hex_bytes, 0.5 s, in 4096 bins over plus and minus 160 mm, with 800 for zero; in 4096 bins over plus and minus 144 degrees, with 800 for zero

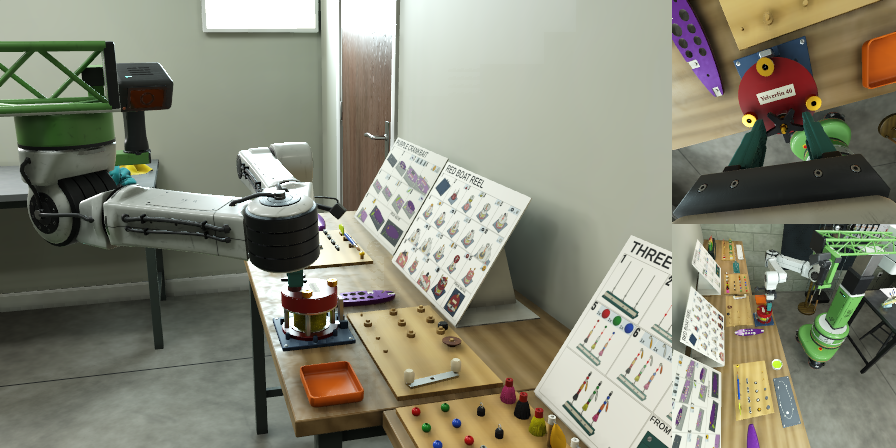R -85 438 1180, 0 100 0, 12 0 -99, 51. Base. Camera 564, 0 27 96, 100 1 0

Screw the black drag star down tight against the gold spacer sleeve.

8008018047FF7FEB7190E800800800
